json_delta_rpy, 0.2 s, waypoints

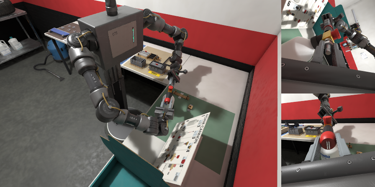R 502 5 221, -42 91 2, 90 41 15, 36. L 436 144 226, 43 -90 -4, -55 -29 78, 20. Base. Camera 775 -519 907, -48 49 -73, 72 69 -1

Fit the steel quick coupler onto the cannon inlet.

{"right": {"position": {"x": -1.1, "y": 1.1, "z": 0.6}, "rotation": {"roll": 0.1, "pitch": 0.0, "yaw": 0.3}, "grip": 0.25}, "left": {"position": {"x": 0.9, "y": -1.9, "z": -0.1}, "rotation": {"roll": 14.1, "pitch": -26.3, "yaw": -4.3}, "grip": 0.13}}
